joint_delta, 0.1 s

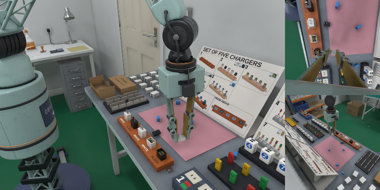R joints 25 44 107 1 27 -128, 717 -321 87, 3 -1 -100, 98 22 3, 32. Torso joints 157. Base. Camera 573 -895 536, 3 89 -45, 100 -6 -5

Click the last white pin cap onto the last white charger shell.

R499478492494534596468 B500500500
